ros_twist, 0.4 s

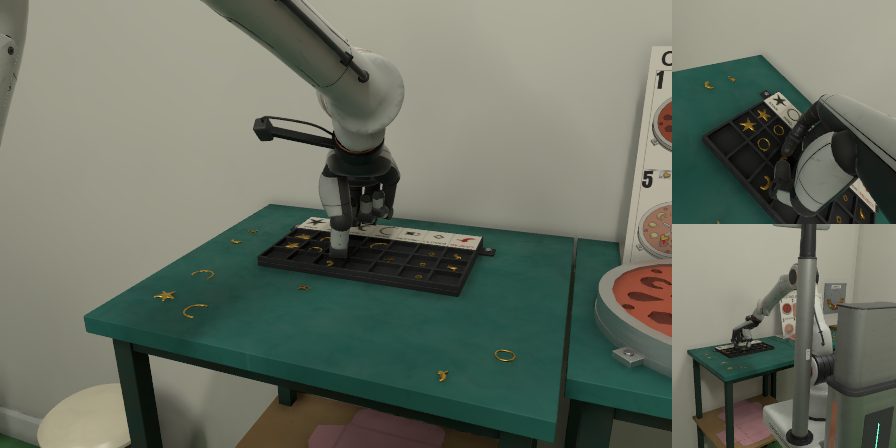R 681 105 863, -3 6 -100, 88 48 1, 1, tips 25 50 154, 26 82 156, 9 63 91, -15 60 82, -31 58 74. Base. Camera 16 -345 1198, 78 53 -34, 56 -83 -2

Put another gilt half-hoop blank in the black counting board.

twist: {linear: {x: 0.000, y: 0.002, z: 0.003}, angular: {x: 0.00, y: 0.00, z: 0.00}}
gripper: {position: 0.004}
thumb: {thumb_x: 0.001, thumb_y: -0.012, thumb_z: 0.003}
index: {index_x: -0.001, index_y: 0.013, index_z: 0.003}
middle: {middle_x: 0.000, middle_y: 0.000, middle_z: 0.000}
ring: {ring_x: 0.000, ring_y: 0.000, ring_z: 0.000}
little: {little_x: 0.000, little_y: 0.000, little_z: 0.000}
cmd_vel: {linear: {x: 0.000, y: 0.000}, angular: {z: 0.000}}
